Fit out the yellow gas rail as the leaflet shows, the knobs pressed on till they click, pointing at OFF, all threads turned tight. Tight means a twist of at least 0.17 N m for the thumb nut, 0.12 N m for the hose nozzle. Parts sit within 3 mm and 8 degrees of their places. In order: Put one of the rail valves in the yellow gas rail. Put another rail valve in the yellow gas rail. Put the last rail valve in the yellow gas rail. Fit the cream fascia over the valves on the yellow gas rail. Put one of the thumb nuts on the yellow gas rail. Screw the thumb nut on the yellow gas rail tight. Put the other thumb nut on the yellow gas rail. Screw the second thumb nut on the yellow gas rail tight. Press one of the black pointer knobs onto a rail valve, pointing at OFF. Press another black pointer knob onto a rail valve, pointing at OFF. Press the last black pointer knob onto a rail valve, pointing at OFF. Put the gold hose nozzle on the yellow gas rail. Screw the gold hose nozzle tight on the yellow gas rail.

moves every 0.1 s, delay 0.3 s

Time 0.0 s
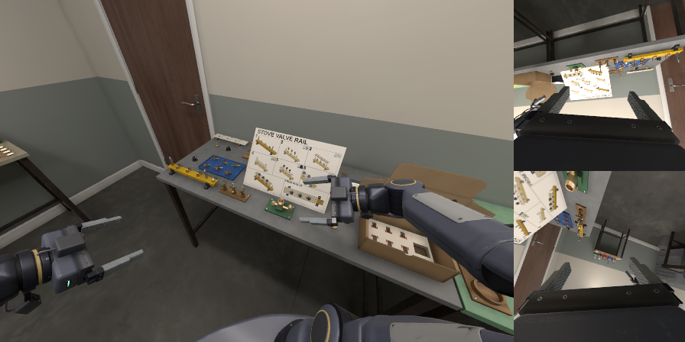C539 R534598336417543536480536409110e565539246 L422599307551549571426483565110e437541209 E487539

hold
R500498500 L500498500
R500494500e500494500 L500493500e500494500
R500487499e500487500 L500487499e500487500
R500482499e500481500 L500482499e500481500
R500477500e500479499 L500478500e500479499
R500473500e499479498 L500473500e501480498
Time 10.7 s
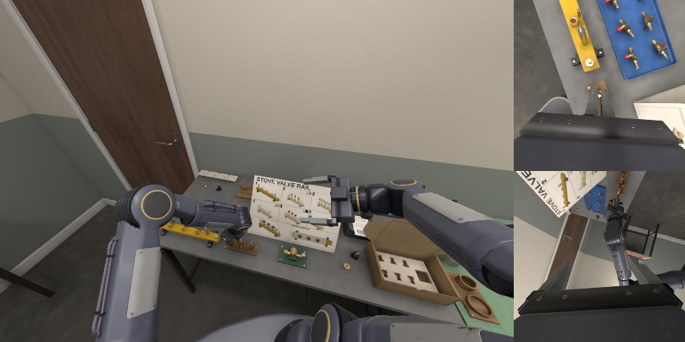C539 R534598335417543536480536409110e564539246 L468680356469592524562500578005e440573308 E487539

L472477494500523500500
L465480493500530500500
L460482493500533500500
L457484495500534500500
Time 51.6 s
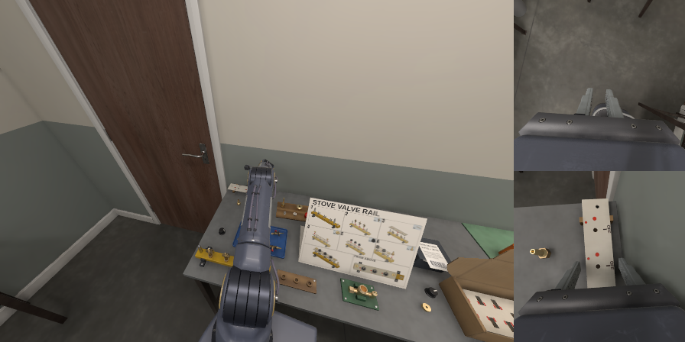C539 R488695444458589518525492596072e505605365 L371670192464593502506501600024e423552158 E429539

hold
hold
hold
R500499499500500500460
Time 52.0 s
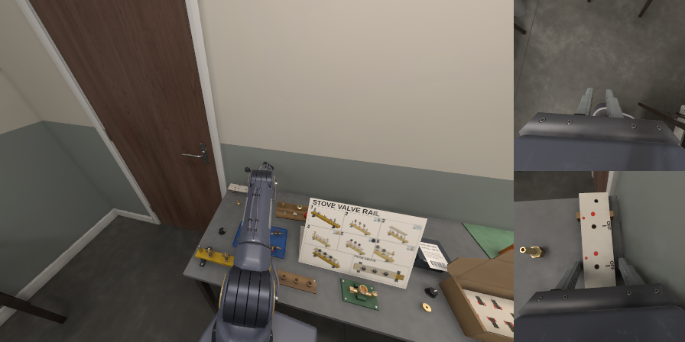C539 R488698444458589518525492596072e505608365 L371670192464593502506501600024e423552158 E429539

R500499499500500500460
R501498499500500500460
hold
R501498499500500500460
R501499499500500500460
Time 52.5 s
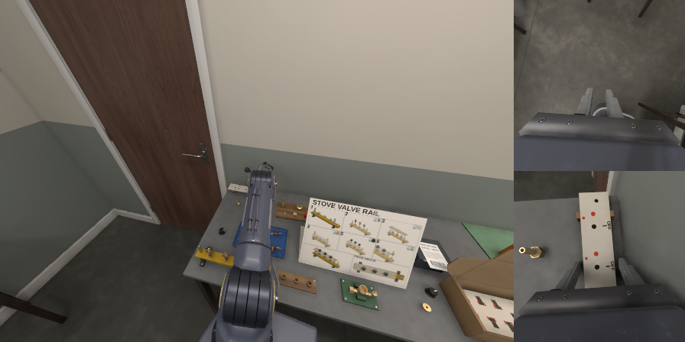C539 R488698444458589518525492596068e505608365 L371670192464593502506501600024e423552158 E429539

R500499498500500500490
R500499498500500500490
R500499499500500500490
R501499499
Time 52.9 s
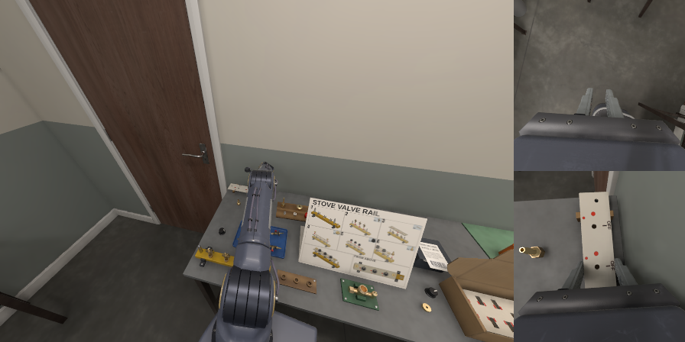C539 R488698444458589518525492596055e505608365 L371670192464593502506501600024e423552158 E429539

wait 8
R501496498
R501492498
R499485498
R497480495501499500500
R492475488501497500500
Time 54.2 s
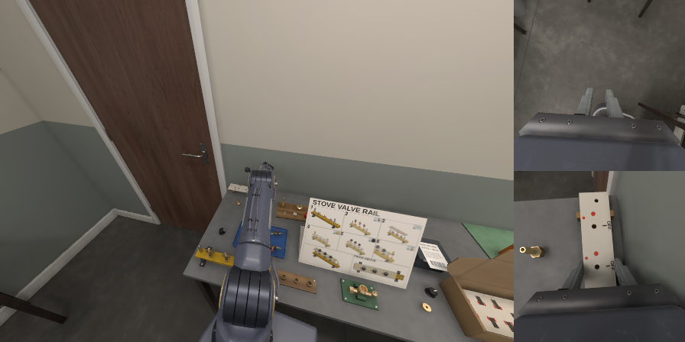C539 R488697444459589518525492596055e505607365 L371670192464593502506501600024e423552158 E429539

R486472481500495500500
R478472472500492500500
R473475464500490500500
R468474458500489500500
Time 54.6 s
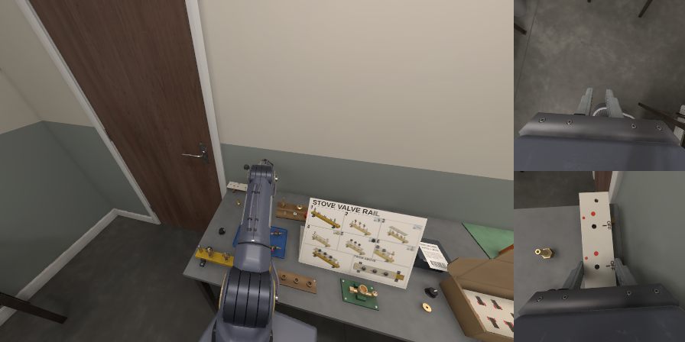C539 R485688439458589517521491597055e504595362 L371670192464593502506501600024e423552158 E429539

R467475455499488500500
R465476454499488500500
R465477454500489500500
R466480455500491500500
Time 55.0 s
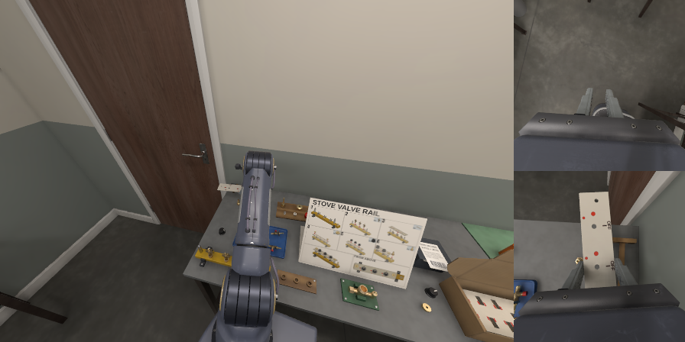C539 R472677423456589510506491599055e501577355 L371670192464593502506501600024e423552158 E429539

R464483454499493501500
R463486453
R464490454500499500500
R462492453
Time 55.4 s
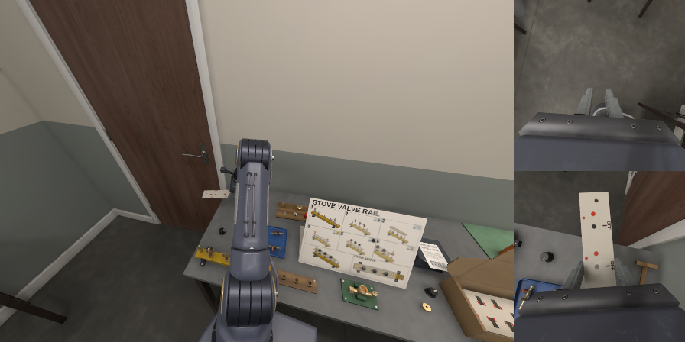C539 R458670406455589505493491599055e497563345 L371670192464593502506501600024e423552158 E429539

R462493454500501500500
R463493455499502500500
R463493454499502500500
R462494453500502500500
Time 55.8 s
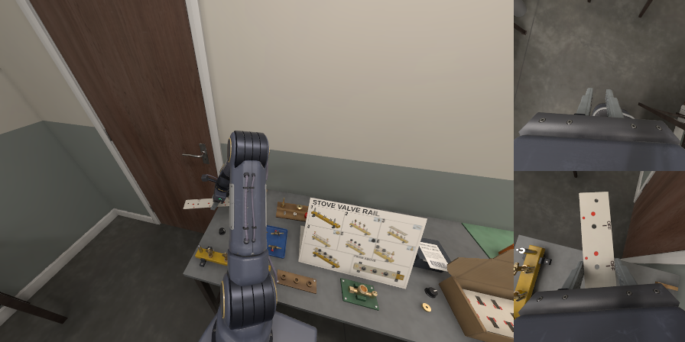C539 R442666386455589504492491599055e494555336 L371670192464593502506501600024e423552158 E429539

R463494455500502500500
R463494455
R464494454
R464494452500498501500e475493481
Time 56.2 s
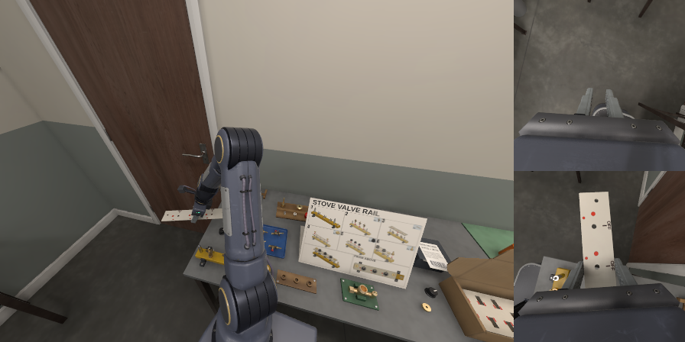C539 R423663363456589505495492600055e488550329 L371670193464593502506501600024e423552158 E429539

R464494452500496501500
R465495451500494500500
R465495451500493500500
R465495450500493501500
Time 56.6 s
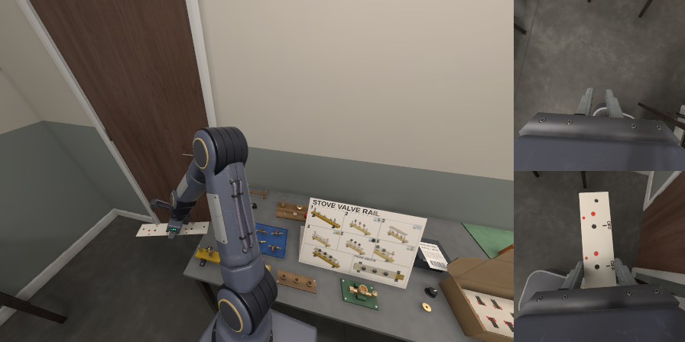C539 R407661343455589504493492599055e478547321 L371670193464593502506501600024e423552158 E429539

R466495451500493501500
R466495450500493500500
R465495449499493500500
R466496451499493500500
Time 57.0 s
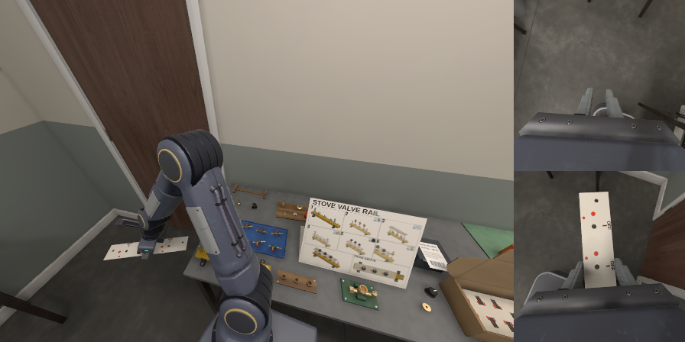C539 R392660322455589500483491598055e467546312 L371670193464593502506501600024e424552158 E429539

R467496453500493501500
R472496459500493501500
R478496466500495500500
R484497477500497500500
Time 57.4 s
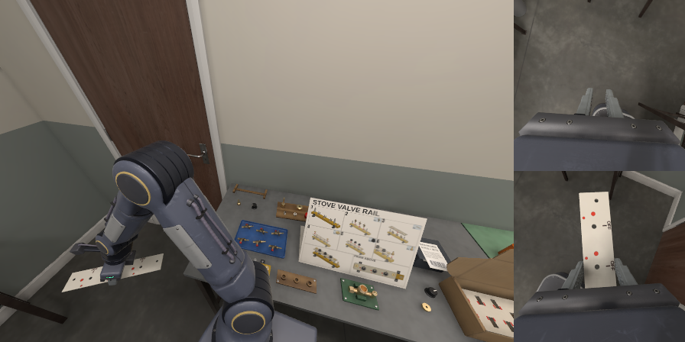C539 R379659303455589495474492596055e456548300 L372670193464593502506501600024e424552158 E429539

R490497485500498501500
R496498493
hold
hold
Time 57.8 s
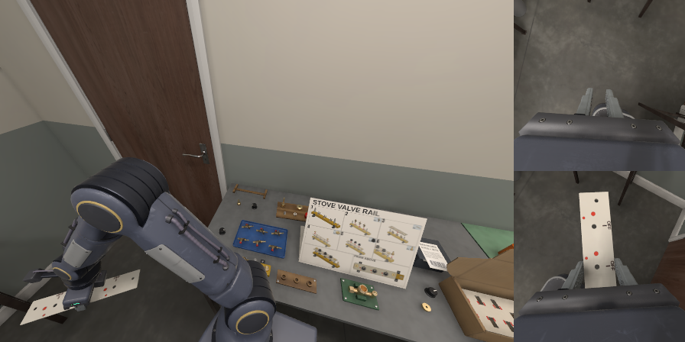C539 R369658290456589493467491594055e451549293 L372670193464593502506500600024e424552158 E429539

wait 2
R502499501
R502499502
R501499502
hold
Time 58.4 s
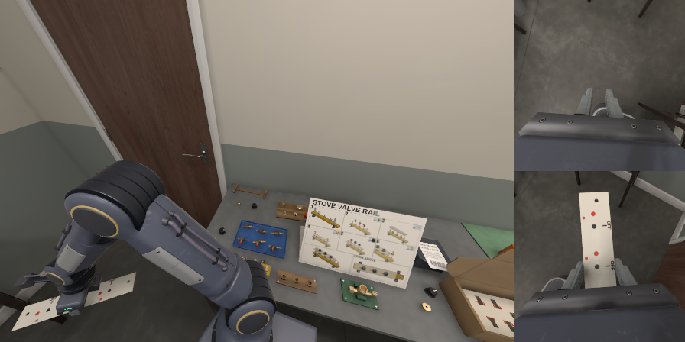C539 R369657289455589492467491594055e450549293 L372670193464593502506500600024e424552158 E429539

hold
hold
B496500496
B486501484
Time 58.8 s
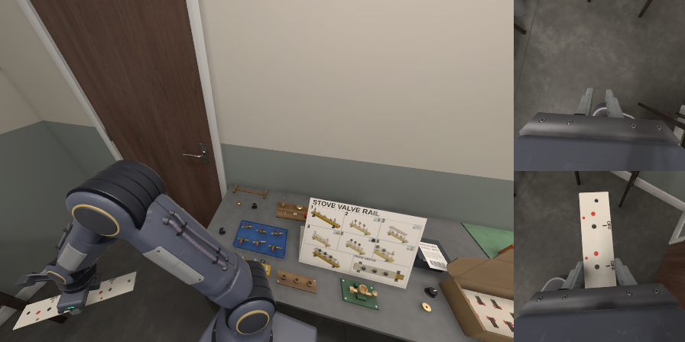C539 R369658290455589493467491594055e450550294 L372670193464593502506500600024e424552158 E429539

B472502467
B459503453
B449504442
B443505434
